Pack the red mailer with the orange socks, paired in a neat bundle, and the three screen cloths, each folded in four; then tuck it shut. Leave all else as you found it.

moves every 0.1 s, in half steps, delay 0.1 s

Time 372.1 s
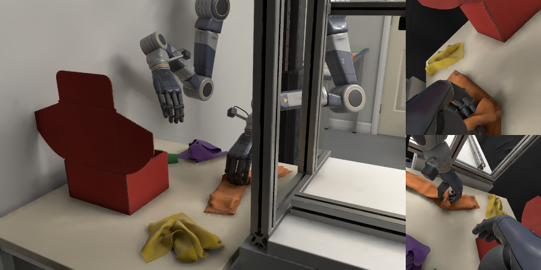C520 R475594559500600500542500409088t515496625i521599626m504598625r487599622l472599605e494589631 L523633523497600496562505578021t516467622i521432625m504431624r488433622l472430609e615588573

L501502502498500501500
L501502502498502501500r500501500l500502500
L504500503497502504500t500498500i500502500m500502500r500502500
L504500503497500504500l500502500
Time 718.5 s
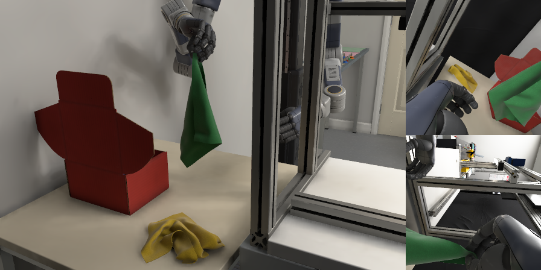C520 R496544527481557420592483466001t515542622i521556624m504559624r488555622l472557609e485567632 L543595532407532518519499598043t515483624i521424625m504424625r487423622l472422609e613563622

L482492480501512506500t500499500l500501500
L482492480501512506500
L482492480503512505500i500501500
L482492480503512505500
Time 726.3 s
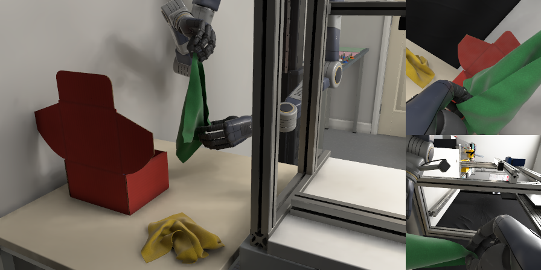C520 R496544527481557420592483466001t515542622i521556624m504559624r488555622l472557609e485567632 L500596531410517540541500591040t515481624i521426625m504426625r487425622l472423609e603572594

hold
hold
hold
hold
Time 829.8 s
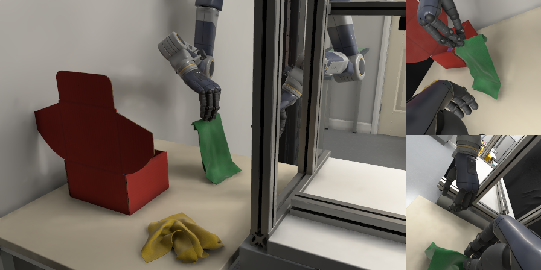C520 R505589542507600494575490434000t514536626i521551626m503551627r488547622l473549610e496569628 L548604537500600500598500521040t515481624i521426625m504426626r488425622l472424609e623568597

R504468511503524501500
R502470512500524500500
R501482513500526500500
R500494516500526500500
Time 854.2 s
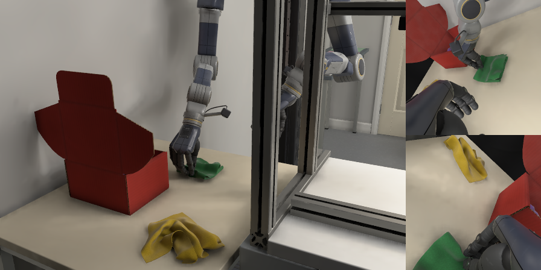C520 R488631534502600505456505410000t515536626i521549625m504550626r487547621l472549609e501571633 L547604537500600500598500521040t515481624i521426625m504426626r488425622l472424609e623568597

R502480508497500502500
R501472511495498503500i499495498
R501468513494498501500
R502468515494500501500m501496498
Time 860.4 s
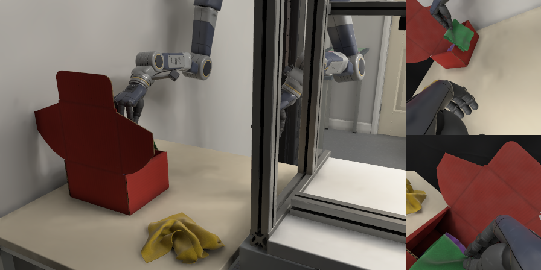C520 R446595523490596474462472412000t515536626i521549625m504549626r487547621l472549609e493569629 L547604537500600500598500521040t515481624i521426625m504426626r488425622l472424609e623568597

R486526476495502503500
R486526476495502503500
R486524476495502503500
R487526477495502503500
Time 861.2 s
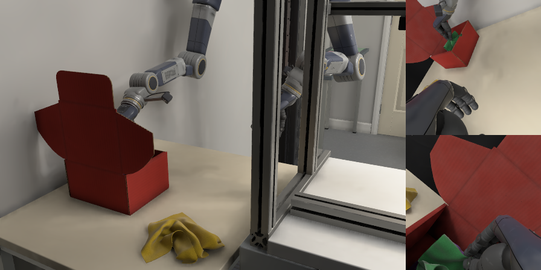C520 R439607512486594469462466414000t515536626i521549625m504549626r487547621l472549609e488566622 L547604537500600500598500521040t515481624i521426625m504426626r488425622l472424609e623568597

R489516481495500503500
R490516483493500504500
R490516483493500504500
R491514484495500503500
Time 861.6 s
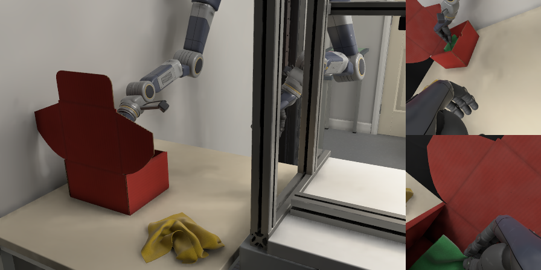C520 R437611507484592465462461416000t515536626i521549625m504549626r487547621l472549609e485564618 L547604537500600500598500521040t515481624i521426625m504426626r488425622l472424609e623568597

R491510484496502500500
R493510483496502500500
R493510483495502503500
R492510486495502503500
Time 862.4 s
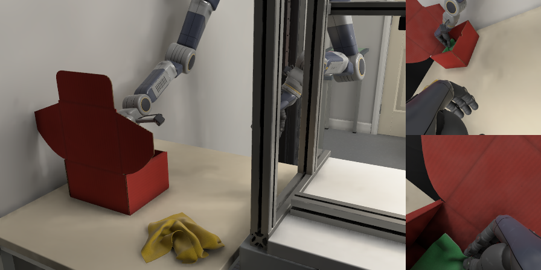C520 R433616500482589459462455419000t515536626i521549625m504549626r487547621l472549609e479558611 L547604537500600500598500521040t515481624i521426625m504426626r488425622l472424609e623568597

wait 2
R501498502
R502498503t501515496i499496499m501497498r500501500l500501500
R503498505t501509498i500501500m500501499r500505500l500505500
R504500507t501502499i500507501m500507499r500510501l500511501
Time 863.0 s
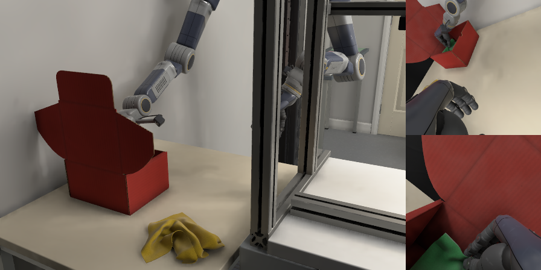C520 R433616500481589459462455419000t515536626i521550626m504549626r487547621l472549609e479558611 L547604537500600500598500521040t515481624i521426625m504426626r488425622l472424609e623568597

R504500507t500495499i500512501m500511500r500508499l500513501
R504498507t500497499i500506499m500507499r500508500l500506500
R506498506t500493500i500507499m500508500r500509500l501506499
R505498504t500495500i500503499l501505499
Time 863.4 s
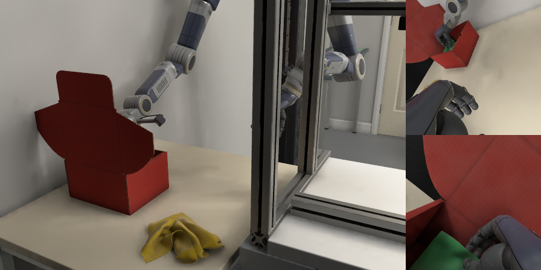C520 R433616501481589459462455419009t515535625i521560626m504559626r487556621l472561610e480559613 L547604537500600500598500521040t515481624i521426625m504426626r488425622l472424609e623568597

R503498505t500494500i500505500m500505500r500506500l500507500
R503498505t500494500i500505500m500505500r500505500l500506500
R503498505r500504500
R505492504502500499500
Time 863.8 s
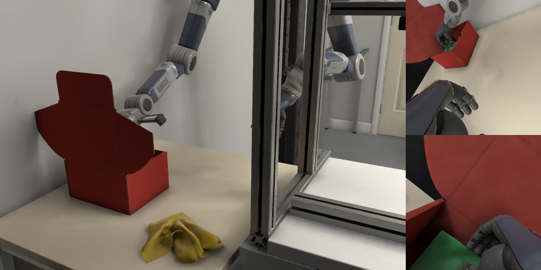C520 R433616502481589459462455419021t515529625i521565625m504565625r487565621l472568609e481560613 L547604537500600500598500521040t515481624i521426625m504426626r488425622l472424609e623568597

R504484503503500498500l500501500
R501478502503500498500t500499500m500501500r500501500l500501500
R501474502503500498500
R501474502503500498500i500501500r500501500l500501500
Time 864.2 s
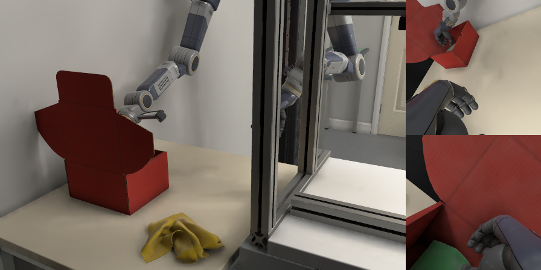C520 R434614502482590461462457418026t515526625i521567625m504568625r487568622l473570609e483561614 L547604537500600500598500521040t515481624i521426625m504426626r488425622l472424609e623568597

R501474502503500498500
R505472509508500498500t500498500i500502500m500501500r500501500l500501500
R511464519515502494500i500501500l500501500
R516458528520504491500i500501500m500502500r500502500l500502500
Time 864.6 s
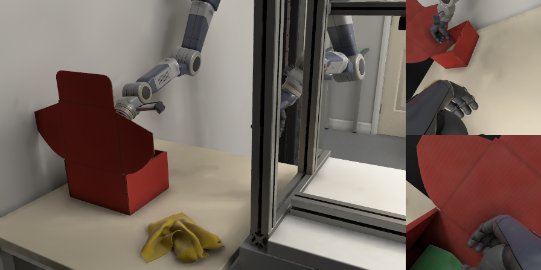C520 R434608503484592464461461417028t515526625i521569625m504568625r487569622l473571609e484561614 L547604537500600500598500521040t515481624i521426625m504426626r488425622l472424609e623568597

R517454530522502490500i500501500
R517454530521502488500t500498500i500502500m500502500r500502500l500502500
R516456528521502488500
R517456527522502490500i500502500r500501500l500502500
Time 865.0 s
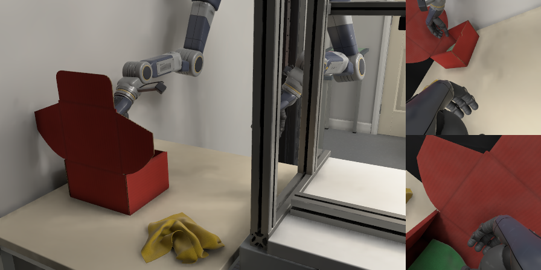C520 R438599510490597479457477413031t515524625i521570625m504570626r487571622l472573609e486562614 L548604537500600500598500521040t515481624i521426625m504426626r488425622l472424609e623568597

R518456529520502491500m500501500r500501500
R515466523516502491500
R507482512
hold
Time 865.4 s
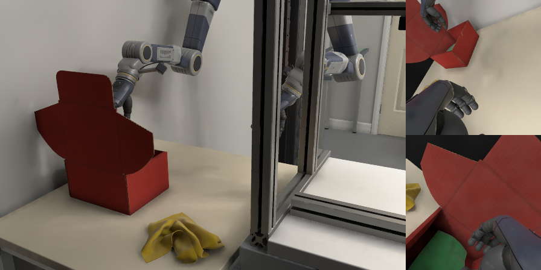C520 R441591516497600493454492411034t514522625i521572626m504572626r487572622l472574609e485561612 L547604537500600500598500521040t515481624i521426625m504426626r488425622l472424609e623568597

hold
hold
hold
R530500488500498500500t501499500
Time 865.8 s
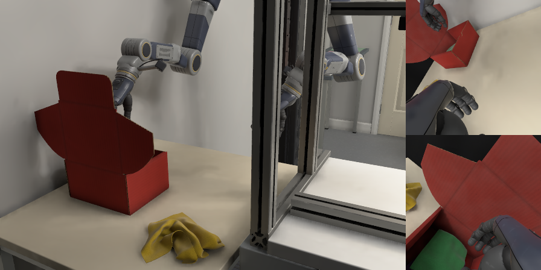C520 R441590516497600494454493411035t514522625i521572626m504572626r487572622l472575609e484561612 L547604537500600500598500521040t515481624i521426625m504426626r488425622l472424609e623568597

R559502474500496500500m500501500r500501500l500501500
R571504467501496502500
R571502467500496500500t500499500i500501500
R569502468500496500500
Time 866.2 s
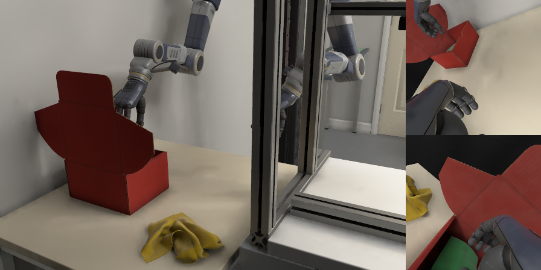C520 R453591510497600494456494410036t515522624i521572626m504573626r487573622l472575609e487561610 L547604537500600500598500521040t515481624i521426625m504426626r488425622l472424609e623568597

R567502469500496500500t500499500m500501500r500501500l500501500
R567504469500496500500t500499500
R567502469500496500500t500499500i500501500
R570502470t500499500
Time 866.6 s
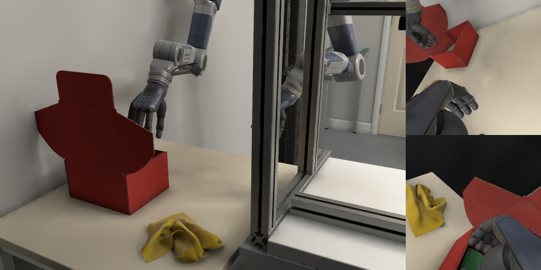C520 R468592503497600494459494409038t515521624i521573626m504574626r487574622l472576609e490560606 L547604537500600500598500521040t515481624i521426625m504426626r488425622l472424609e623568597

R570502470498496501500t500499500r500501500l500501500
R567502469t500499500
R562500472499496498500
R539500483
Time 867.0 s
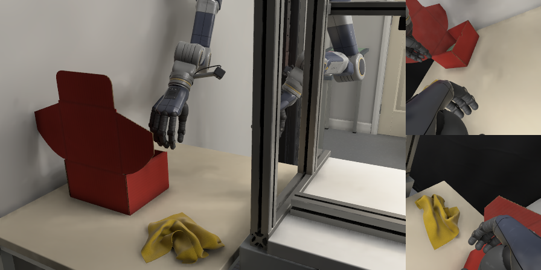C520 R483593496497600494461493408039t515520624i521574626m504574626r487575622l472577609e494558601 L548604537500600500598500521040t515481624i521426625m504426626r488425622l472424609e623568597

hold
R501498502
hold
hold
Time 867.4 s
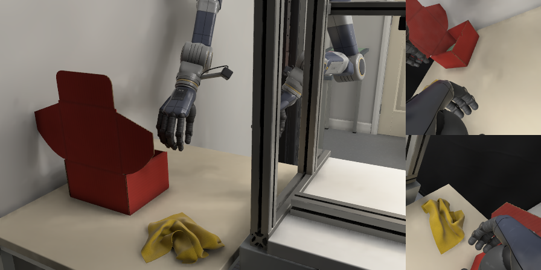C520 R486593494498600494462494408039t515520624i521574626m504574626r487575622l472577609e496557599 L548604537500600500598500521040t515481624i521426625m504426626r488425622l472424609e623568597

R499502503 L501498502
R499508503e502510499 Le492512498
R499516503e502518499 Le489522497
R499522503e499524498 Le485530497
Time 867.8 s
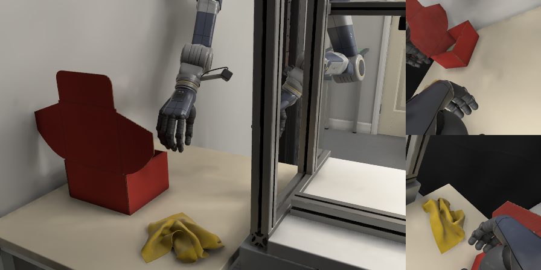C520 R486594494498600494462494408039t515520624i521574626m504574626r487575622l472577609e496557600 L548604537500600500598500521040t515481624i521426625m504426626r488425622l472424609e623569597

R499524503e499526498 L499496503e482534496
R499530503e499530498 Le477538497
R501534502e499534498 Le475544496
R501538502e499538498 Le469548494
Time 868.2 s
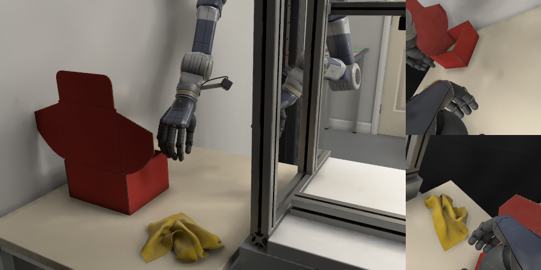C520 R486601494498600494462494408039t515520624i521574626m504574626r487575622l472577609e496564600 L548604537500600500598500521040t515481624i521426625m504426626r488425622l472424609e620576597

R499538503e499540498 Le463550496
R499538503e499540498 Le459550493
R499538503e500540500 Le457550492
R501538502e502538499 Le452546493
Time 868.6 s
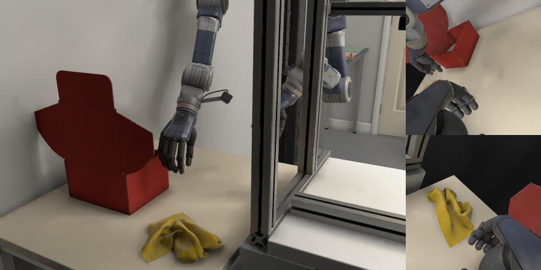C520 R486610494498600494462494408039t515520624i521574626m504574626r487575622l472577609e496573599 L548604537499600500598501521040t515481624i521426625m504426626r488425622l472424609e614586596

R502534503e502534499 Le450542493
R502530503e499530498 Le455536493
R499526503e499526498 L499500503e459530493
R498520501e499520498 Le464524493
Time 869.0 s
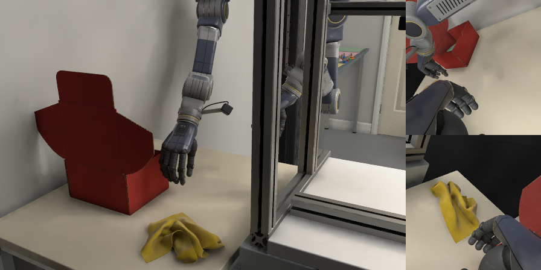C520 R486617494498600494462494408039t515520624i521574626m504574626r487575622l472577609e496581600 L548604537499600500598501521040t515481624i521426625m504426626r488425622l472424609e605595595

R501514502e499514498
R501508502e499508498
hold
hold
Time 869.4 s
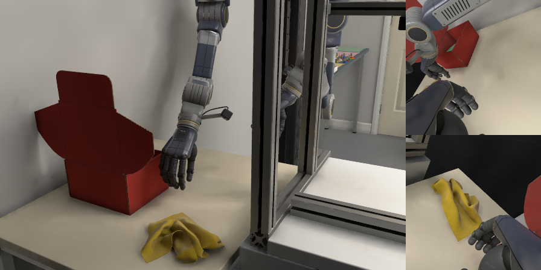C520 R486620494498600494462494408039t515520624i521574626m504574626r487575622l472577609e496584599 L547604537499600500598501521040t515481624i521426625m504426626r488425622l472424609e600599594

hold
hold
R498506488501494502500
R495510475501488502500r500499500l500499500
R496512468502488499500
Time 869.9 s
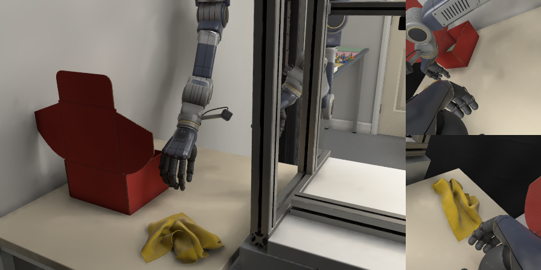C520 R486621493498600494464494407039t515520624i521574626m504574626r487575622l472577609e495584598 L548604537500600500598500521040t515481624i521426625m504426626r488425622l472424609e600599594

R496512468502488499500t500501500i500499500
R494512469500486500500 L501500502
R494512469500486500500t500502500m500499500r500499500l500499500
R494510469502488499500t500501500
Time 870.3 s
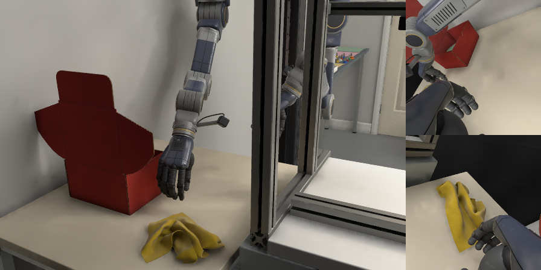C520 R485624486498600496473495404038t515520624i521573626m504574626r487574622l472576609e494578592 L548604537500600500598500521040t515481624i521426625m504426626r488425622l472424609e600599594

R496510468500488500500t500501500i500499500
R496512468500488500500
R495512471500488500500
R495510480500492500500
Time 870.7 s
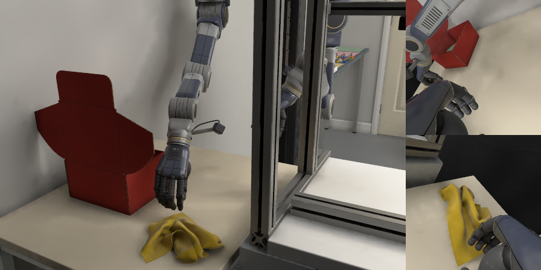C520 R484627478499600497483497402036t515521624i521572626m504573626r487573622l472575609e494568583 L548604537500600500598500521040t515481624i521426625m504426626r488425622l472424609e600599594

R499512494
R500510500
hold
R500500504
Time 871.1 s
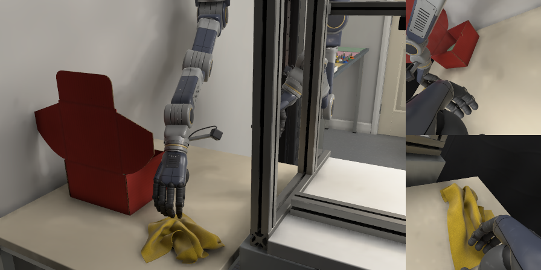C520 R483630475499600497486497401036t515521624i521572626m504573626r487573622l472575609e495558577 L548604537500600500598500521040t515481624i521426625m504426626r488425622l472424609e600599594

hold
hold
hold
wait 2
R502496503e499510507 L499498503
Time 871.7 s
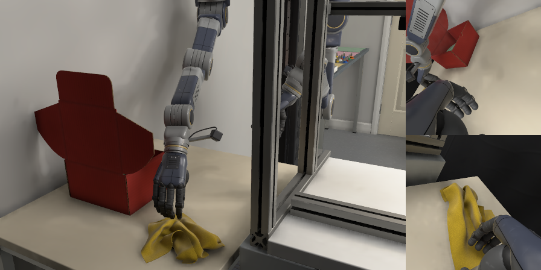C520 R483630475499600497486497401036t515521624i521572626m504573626r487573622l472575609e495558577 L548604537500600500598500521040t515481624i521426625m504426626r488425622l472424609e600599594

Re496528509 Le475514496
Re494538510 Le461520492
R498496505e492542511 Le450524489
Re493544508 Le444526486
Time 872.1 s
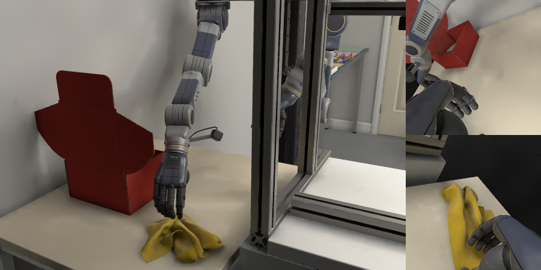C520 R483630475499600497486497401036t515521624i521572626m504573626r487573622l472575609e495563578 L548604537499600500598501521040t515481624i521426625m504426626r488425622l472424609e596602593

R500498504e494540506 Le445526483
Re497534502 Le449522483
Re498526501 Le457518485
R500500504 L501500502e473514485
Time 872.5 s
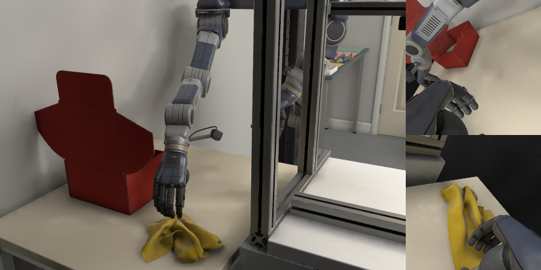C520 R483630475499600497486497401036t515521624i521572626m504573626r487573622l472575609e493573580 L547604537499600500598501521040t515481624i521426625m504426626r488425622l472424609e585608590

Le493508488
hold
hold
R501498502
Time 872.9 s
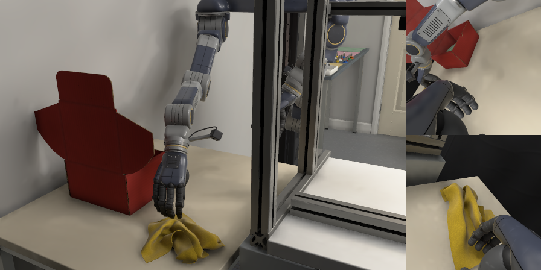C520 R483630475499600497486497401036t515521624i521572626m504573626r487573622l472575609e493576581 L548604537500600500598500521040t515481624i521426625m504426626r488425622l472424609e582610588

hold
hold
R500504500
R501508497
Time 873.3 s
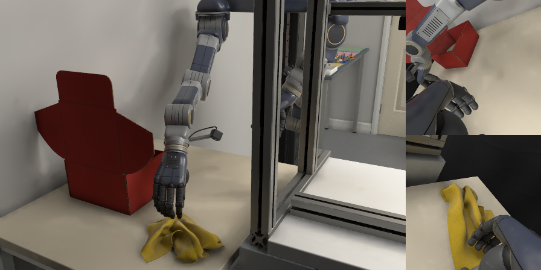C520 R483630475499600497486497401036t515521624i521572626m504573626r487573622l472575609e493575580 L548604537500600500598500521040t515481624i521426625m504426626r488425622l472424609e583610588

R501510497
R501508497
R502506499
R501504502
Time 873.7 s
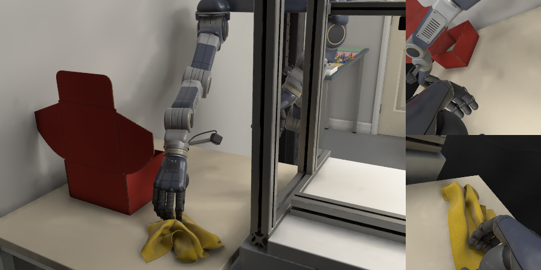C520 R483632474499600497486497401036t515521624i521572626m504573626r487573622l472575609e494573579 L548604537500600500598500521040t515481624i521426625m504426626r488425622l472424609e583610588

R499504503
R500504504
hold
R500502504
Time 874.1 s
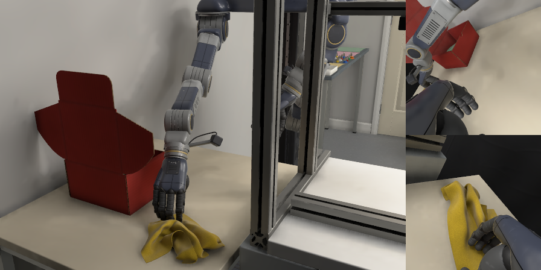C520 R483633474499600497486497401036t515522624i521572626m504573626r487573622l472575609e494572578 L548604537500600500598500521040t515481624i521426625m504426626r488425622l472424609e583610588

hold
Rt500499500
Ri500499500m500499500r500497500l500497500
R501502506t500505499i500497499m500498499r500493500l500493500
R500502509t501509498i500495499m500497499
R500502509497500499500
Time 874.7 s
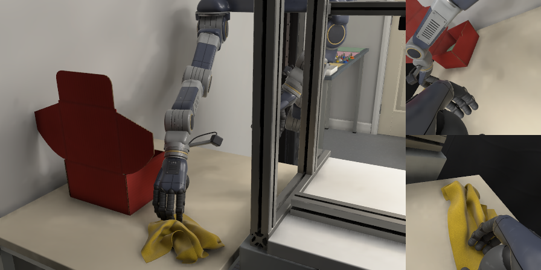C520 R483633474499600497486497401034t515522624i521571625m504572625r487570622l472572609e494572578 L548604537500600500598500521040t515481624i521426625m504426626r488425622l472424609e583610588

R500502509
R500500509t500503500i500498500m500498500r500499500l500499500
R500500509r500498500l500498500
R502500508t500501500i500498500
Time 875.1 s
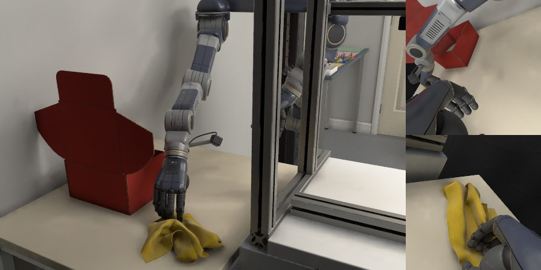C520 R483634475500600496486496401022t516531622i521567625m504569625r487566622l472568609e494575580 L548604537500600500598500521040t515481624i521426625m504426626r488425622l472424609e583610588

R502500508498500501500t500502500i500498500m500498500r500498500l500498500
Ri500498500r500498500l500498500
R500500509
R500500509497500499500t500501501i500498500m500498500r500498500l500498500
